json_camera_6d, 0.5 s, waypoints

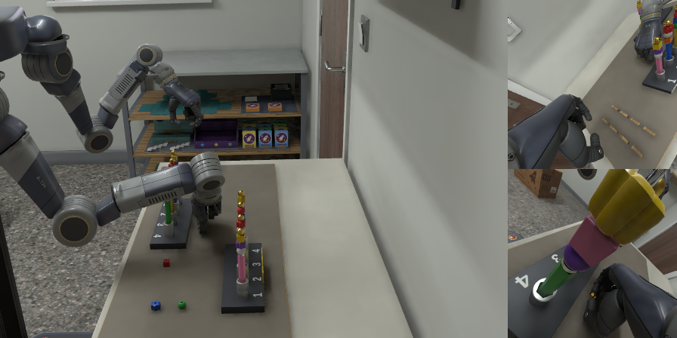R -131 154 1423, 3 92 39, -18 -38 91, 2, tips 18 34 106, 18 58 107, 6 43 72, -10 40 63, -21 39 57. L -200 -122 1680, 2 92 39, -93 -13 35, 14, tips 17 -27 107, 17 -67 107, 7 -43 74, -10 -40 66, -22 -39 60. Base. Camera 1462, -3 -92 -39
{"right": {"position": [-0.131, 0.154, 1.423], "rotation": [-0.984, 0.094, -0.151, -0.176, -0.384, 0.906], "gripper": 0.002, "thumb": [0.018, 0.034, 0.106], "index": [0.018, 0.058, 0.107], "middle": [0.006, 0.043, 0.072], "ring": [-0.010, 0.040, 0.063], "little": [-0.021, 0.039, 0.057]}, "left": {"position": [-0.200, -0.122, 1.680], "rotation": [-0.367, 0.373, -0.852, -0.930, -0.125, 0.346], "gripper": 0.014, "thumb": [0.017, -0.027, 0.107], "index": [0.017, -0.067, 0.107], "middle": [0.007, -0.043, 0.074], "ring": [-0.010, -0.040, 0.066], "little": [-0.022, -0.039, 0.060]}, "base": [0.000, 0.000, 0.000]}

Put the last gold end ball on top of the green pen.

{"right": {"position": [-0.131, 0.146, 1.419], "rotation": [-0.984, 0.094, -0.151, -0.176, -0.384, 0.906], "gripper": 0.000, "thumb": [0.019, 0.038, 0.104], "index": [0.019, 0.054, 0.106], "middle": [0.006, 0.043, 0.067], "ring": [-0.009, 0.040, 0.058], "little": [-0.021, 0.039, 0.053]}, "left": {"position": [-0.199, -0.122, 1.680], "rotation": [-0.367, 0.374, -0.852, -0.930, -0.126, 0.346], "gripper": 0.014, "thumb": [0.017, -0.027, 0.107], "index": [0.017, -0.067, 0.107], "middle": [0.007, -0.043, 0.074], "ring": [-0.010, -0.040, 0.066], "little": [-0.021, -0.039, 0.060]}, "base": [0.000, 0.000, 0.000]}
